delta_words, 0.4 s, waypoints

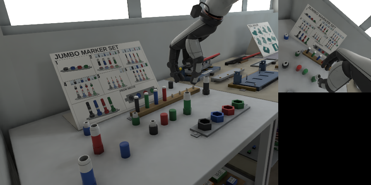R 146 176 637, 1 100 0, -57 0 82, 42, tips 21 35 176, 34 97 178, 9 97 178, -14 57 94, -30 56 84. Base. Camera 1167, -3 32 95, 100 10 0

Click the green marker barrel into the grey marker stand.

R down 25 tipaway 0 open 1t500500500i500500500m500500500r500500500l500500500 B500500500
